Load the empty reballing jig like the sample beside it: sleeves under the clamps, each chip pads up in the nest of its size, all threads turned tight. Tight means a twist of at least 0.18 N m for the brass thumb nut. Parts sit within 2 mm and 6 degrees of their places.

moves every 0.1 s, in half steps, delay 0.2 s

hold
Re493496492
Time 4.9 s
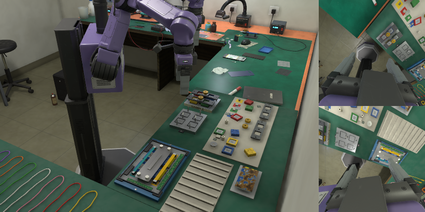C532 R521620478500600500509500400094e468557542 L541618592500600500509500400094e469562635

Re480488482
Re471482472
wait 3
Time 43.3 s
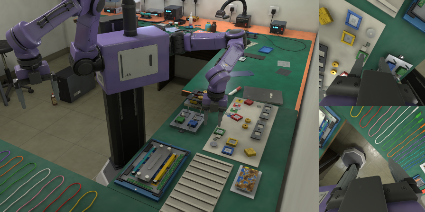C532 R404621450500600500413500451094e436555526 L557674493499600500401499517045e587610571

L610520410499458498500e460526427
L606520412499458498500
L595522422497464499500
L576522436497468499500
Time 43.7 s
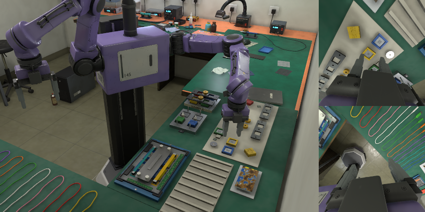C532 R404620450500600500413500451094e436555526 L575677478499600501400499493045e582614561

L554520457497478499500
hold
hold
L503502497
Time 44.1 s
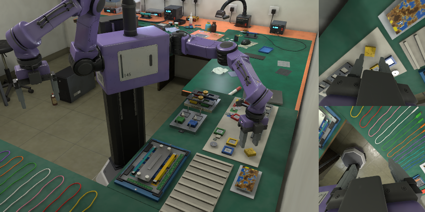C532 R404621450500600500413500451094e436555526 L588680467499600501403499475045e574618549

L501500497499500498500
hold
hold
hold
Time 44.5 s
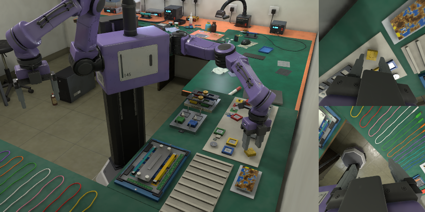C532 R404620450500600500413500451094e436555526 L590681466500600500404500473045e572619548

L500516500
L500530500
L500540500
L500536500
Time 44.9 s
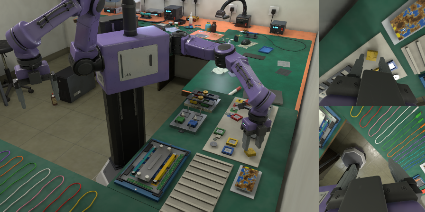C532 R404621450500600500413500451094e436555526 L590682466500600500404500473045e572619547

L500526500
L500516500
hold
hold
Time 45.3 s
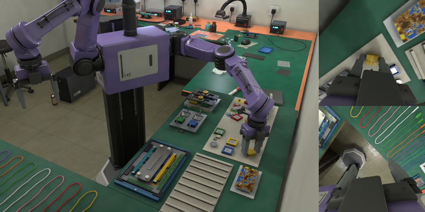C532 R404621450500600500413500451094e436555526 L590687466500600500404500473045e572621547

hold
L498500501500500500485
hold
hold
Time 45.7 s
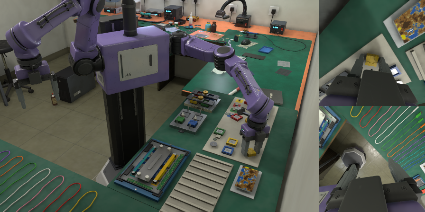C532 R404621450500600500413500451094e436555526 L590688466500600500404500473045e571622547

hold
hold
L500498500500500500496
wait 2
L500500500
L499498503
L488482515500506500500
L473466531500512500500e540474545
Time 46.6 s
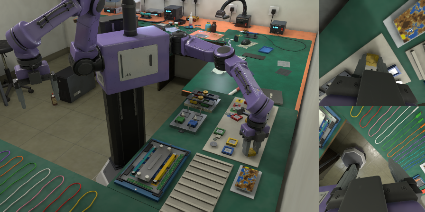C532 R404621450500600500413500451094e436555526 L590688466500600500404500473033e572622547

L448458555500522500500e559468568
L427460580500528500500
L412466596500532500500
L405472606501534502500e554468595
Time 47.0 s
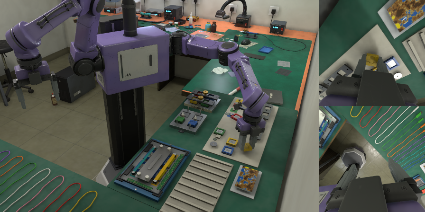C532 R404621450500600500413500451094e436555526 L585683471500600500402500480033e577618552

L400478609503534501500e544480584
L400482611503534501500
L400482609503534501500
L400482609503534501500
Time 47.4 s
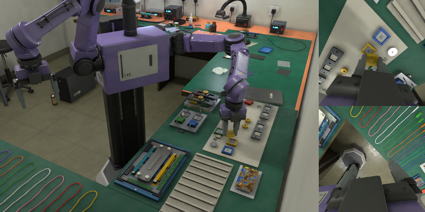C532 R404621450500600500413500451094e436555526 L570679487501600499400501498033e586613567

L400482609503534501500e517488558
L400480609503534501500e512488551
L402482609503536501500e510492545
L402482609503536501500e508490538
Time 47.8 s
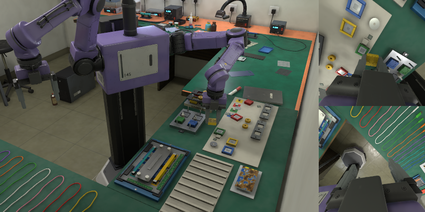C532 R404621450500600500413500451094e436555526 L554676504500600499401501516033e590610578

L403486606503534501500e504488528
L409490600503532501500e503492520
L424502583502528499500
L443510564502522499500
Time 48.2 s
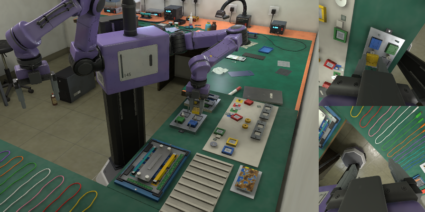C532 R404620450500600500413500451094e436555526 L539673520500600499406500535033e592609585

L465512538
L482508520
hold
L499502503501502502500
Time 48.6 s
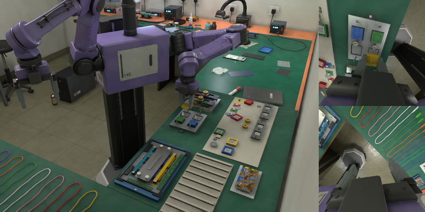C532 R404621450500600500413500451094e436555526 L530674530501600500411500545033e592608586

hold
hold
hold
hold
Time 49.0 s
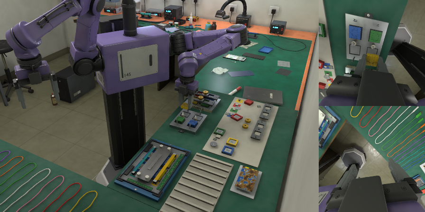C532 R404621450500600500413500451094e436555526 L530675531500600500411500546033e592608586

L500520500
L500538500
L500552500
L500550500
L500540500e502526493
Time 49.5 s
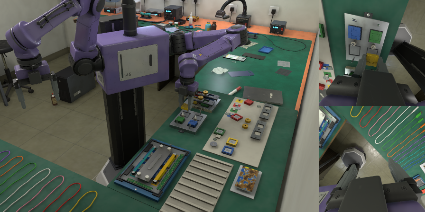C532 R403621450500600500413500451094e436555526 L530677531500600501411500546033e592609586

L498528501
hold
L500506500
hold
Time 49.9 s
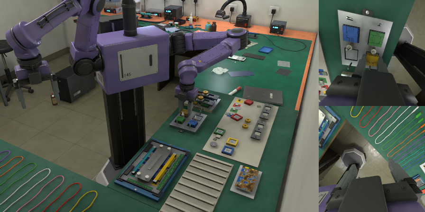C532 R404621450500600500413500451094e436555526 L530684531500600501411499546033e592613584

hold
L500500500499500498510
L500500500499500498507
hold
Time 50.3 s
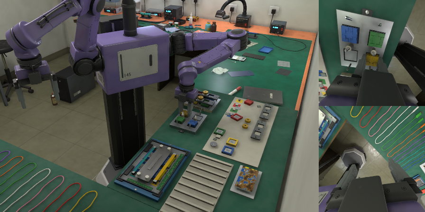C532 R404621450500600500413500451094e436555526 L530685531500600500411500546033e592614584

L500500500500500500500
L500496500
L500474500
L505448502
L524422508500504500500
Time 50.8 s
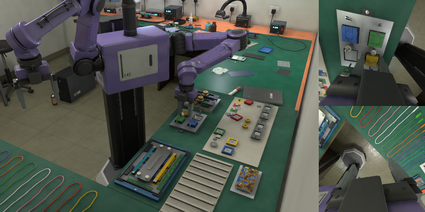C532 R404621450500600500413500451094e436555526 L530685531500600500411500546040e592614584

L549414518500506500505
L583432529500510500500e512506608
L609460536500512500500
L626488547500514500500
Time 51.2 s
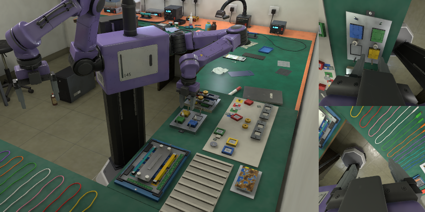C532 R403621450500600500413500451094e436555526 L533675531500600500412500547045e593609589

L633504553502514499500
L631512556502514499500
L633514555502514499500
L633516553502514499500
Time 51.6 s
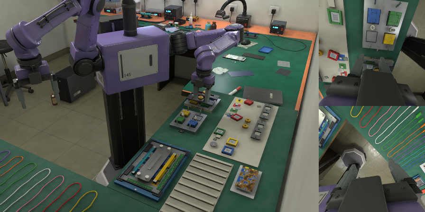C532 R404620450500600500413500451094e436555526 L551670538500600499415500553045e593615610

L635516553502514499500
L635516553501514497500
L636516552501514497500
L636516552501514497500
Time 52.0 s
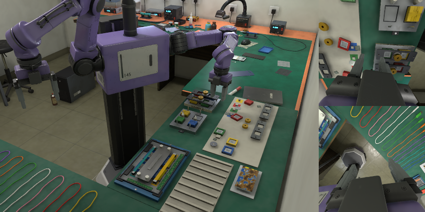C532 R404620450500600500413500451094e436555526 L571672546499600500419500559045e589622628

L634516551502514499500
L631520550502514499500
L622524547501512497500
L599530538499510498500
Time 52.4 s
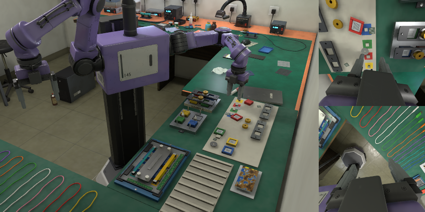C532 R404621450500600500413500451094e436555526 L593675554499600500424500565045e584626637

L573532531499508498500
L543526518
hold
hold
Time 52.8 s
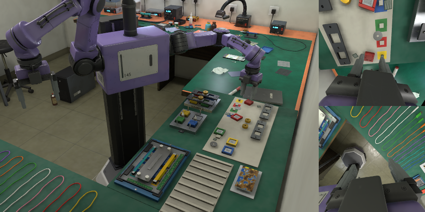C532 R404620450500600500413500451094e436555526 L609679560499600500428500570045e583628640

L503502501
hold
hold
L499516498
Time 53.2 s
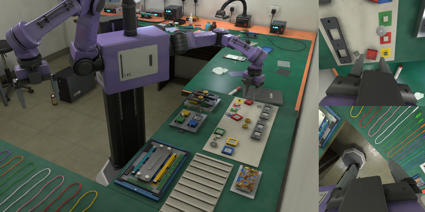C532 R404621450500600500413500451094e436555526 L612681561500600500429500571045e582628640

L499532496
L497540497
L499536498
L499524498
L500514500
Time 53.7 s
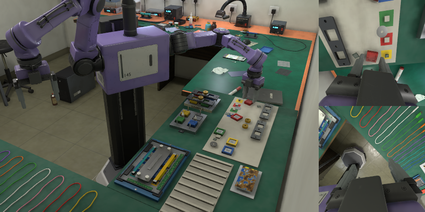C532 R404621450500600500413500451094e436555526 L612684561500600500429500571045e583628640

hold
hold
hold
L500500500500498500485
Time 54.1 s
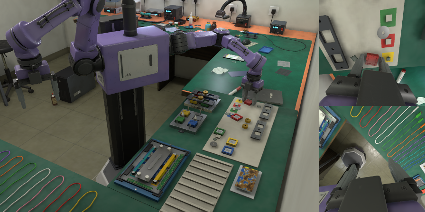C532 R404620450500600500413500451094e436555526 L612688561500600500429500571045e583629639

hold
hold
hold
hold
hold
